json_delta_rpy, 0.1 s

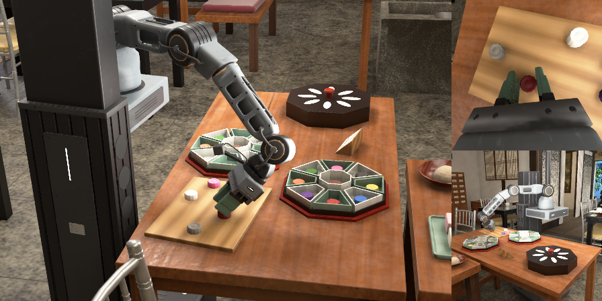R -223 -420 46, -32 63 -71, 90 44 -1, 32. Base. Camera -1519 -919 834, 85 32 -42, 34 -94 -2

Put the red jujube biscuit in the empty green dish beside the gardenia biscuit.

{"arm": {"position": {"x": 1.0, "y": 0.1, "z": 4.0}, "grip": 0.31}}
